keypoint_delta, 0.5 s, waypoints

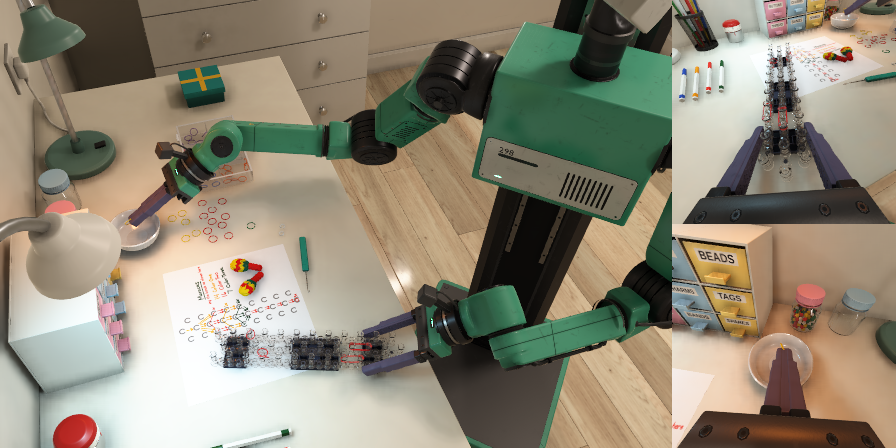R -374 878 799, -76 55 -34, -40 0 91, 0. L 66 909 532, -82 58 2, 2 0 100, 58. Camera 931, 1 74 67, 100 -1 0

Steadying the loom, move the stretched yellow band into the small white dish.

R496527499506499486494499513 L500500500500500490500500510
